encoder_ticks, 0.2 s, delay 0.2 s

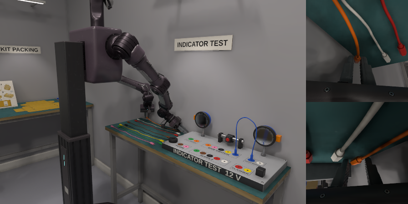R joints 48 5 -84 38 -34 -77 -24, 584 -200 815, 38 -70 -61, 88 48 1, 29. L joints 51 20 -77 58 -58 -61 -16, 579 203 840, 32 43 -85, -80 60 0, 12. Torso joints 864. Base. Camera -531 -1068 1316, 66 72 -21, 74 -68 1
2590,2105,1090,2481,1666,1173,1775,29,2632,2271,1176,2708,1392,1356,1865,12,864,0,0,2048

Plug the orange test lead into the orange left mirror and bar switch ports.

2589,2102,1090,2472,1668,1182,1772,0,2635,2262,1185,2689,1388,1360,1863,0,863,0,0,2048
